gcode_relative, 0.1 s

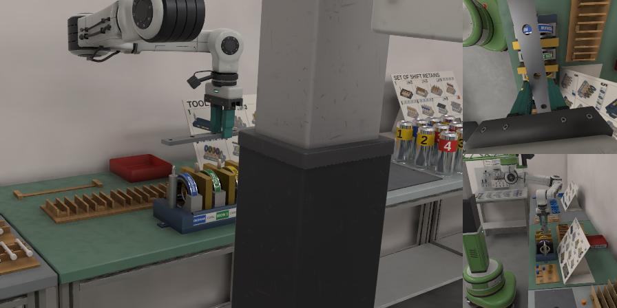R 566 -302 224, 0 1 -100, 99 11 0, 32. Base. Camera -712 606 584, 78 -57 -26, -58 -81 5

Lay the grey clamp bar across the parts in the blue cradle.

G91 G1 X-1.6 Y-5.2 Z-12.8 A0.0 B0.0 C-1.6 S0.0
